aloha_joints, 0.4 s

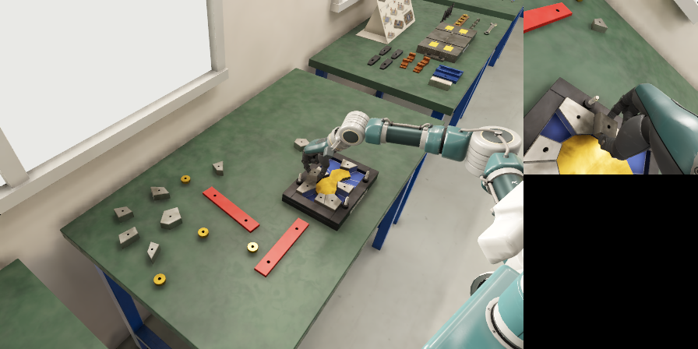R joints 86 55 -97 79 81 -48 14, 652 -286 909, -8 -3 -100, 96 25 -8, 15, tips 15 26 124, 15 68 125, 7 45 63, -10 43 56, -22 41 51. Torso joints 689. Base. Camera 99 374 1696, 56 -45 -69, -61 -79 2
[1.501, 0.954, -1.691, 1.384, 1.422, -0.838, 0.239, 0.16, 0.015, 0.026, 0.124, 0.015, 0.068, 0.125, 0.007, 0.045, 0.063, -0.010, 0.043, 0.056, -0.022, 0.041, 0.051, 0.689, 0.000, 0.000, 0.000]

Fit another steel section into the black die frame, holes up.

[1.485, 0.947, -1.690, 1.372, 1.416, -0.823, 0.238, 0.00, 0.017, 0.045, 0.118, 0.018, 0.048, 0.119, 0.007, 0.045, 0.063, -0.011, 0.042, 0.057, -0.021, 0.042, 0.052, 0.689, 0.000, 0.000, 0.000]
